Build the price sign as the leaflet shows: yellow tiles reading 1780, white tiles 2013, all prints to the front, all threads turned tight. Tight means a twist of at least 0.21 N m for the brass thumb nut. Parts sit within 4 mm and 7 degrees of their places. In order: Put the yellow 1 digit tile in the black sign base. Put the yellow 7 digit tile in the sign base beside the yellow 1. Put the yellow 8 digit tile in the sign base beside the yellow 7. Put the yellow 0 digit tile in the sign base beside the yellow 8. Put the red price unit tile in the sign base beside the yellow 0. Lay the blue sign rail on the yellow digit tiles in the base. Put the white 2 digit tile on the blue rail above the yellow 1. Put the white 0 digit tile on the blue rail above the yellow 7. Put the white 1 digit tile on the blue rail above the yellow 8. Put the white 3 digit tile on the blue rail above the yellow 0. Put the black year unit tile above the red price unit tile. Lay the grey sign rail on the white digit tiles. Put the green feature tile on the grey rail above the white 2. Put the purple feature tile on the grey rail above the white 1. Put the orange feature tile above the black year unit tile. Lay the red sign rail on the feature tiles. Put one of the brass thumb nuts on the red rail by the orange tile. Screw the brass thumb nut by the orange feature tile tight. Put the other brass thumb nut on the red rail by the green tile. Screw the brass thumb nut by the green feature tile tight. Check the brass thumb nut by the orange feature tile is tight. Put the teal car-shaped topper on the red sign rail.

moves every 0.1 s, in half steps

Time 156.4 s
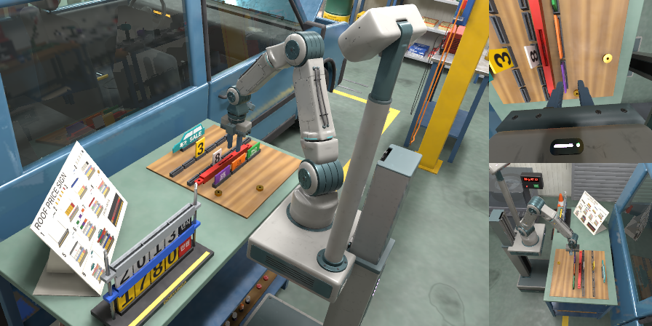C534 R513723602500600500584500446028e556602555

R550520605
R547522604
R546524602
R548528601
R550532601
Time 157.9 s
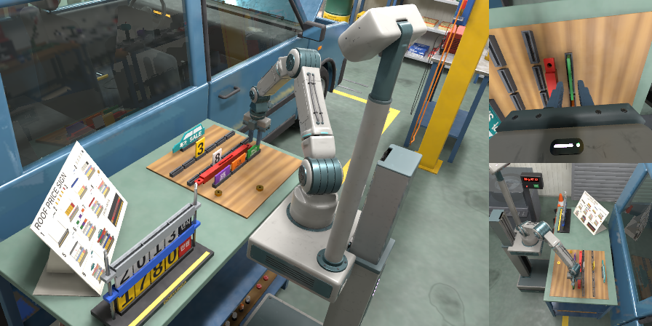C534 R535742647500600501584501446028e563626587

R500548500
R500546500
R500526500
R500512500
hold
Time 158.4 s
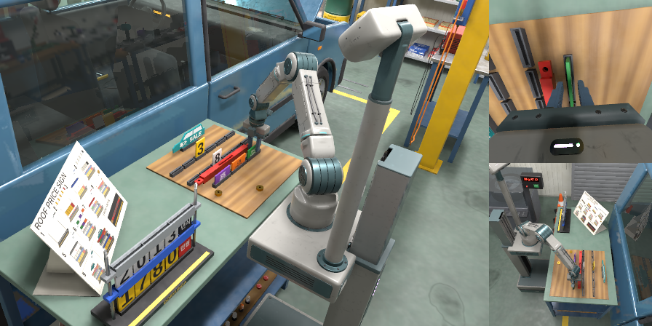C534 R535751647500600501584501446028e561630590

hold
R499500498500500500472
hold
R500500500
hold
hold
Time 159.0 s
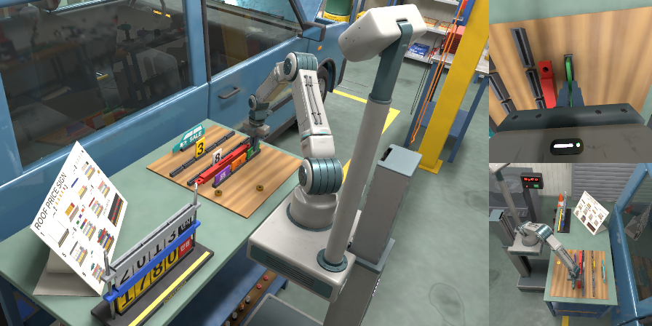C534 R535751647500600501584500446005e561631590

hold
R500474500
R502446499
R507416496
R509406488
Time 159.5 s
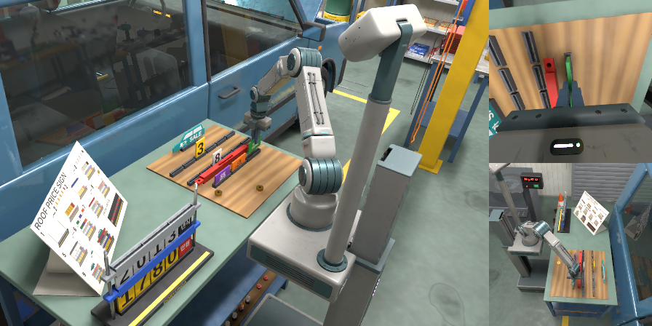C534 R536739646500600501584501446005e563625586

R494414460
R475434427
R460452405
R457464400
R456472398
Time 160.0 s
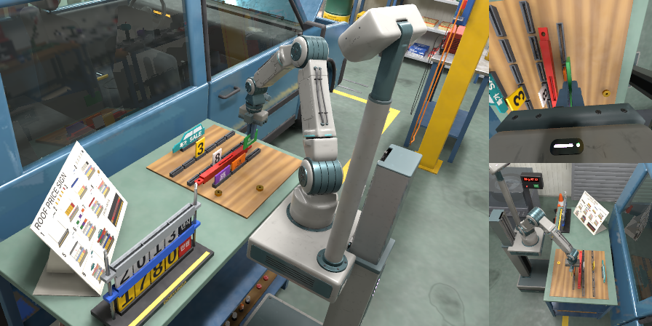C534 R528724626500600501584501446005e563610570

R455476399
R452478399
R453478400
R455478399
R454478398
